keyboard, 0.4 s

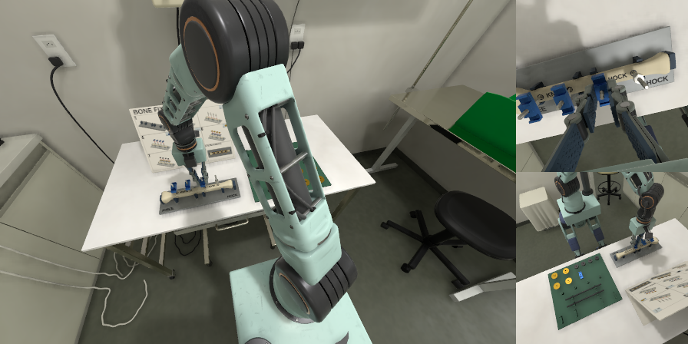R -227 549 424, 0 100 1, 97 -1 25, 17. Base. Camera 1421, 0 76 64, 100 0 0

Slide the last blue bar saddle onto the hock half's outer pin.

> z11
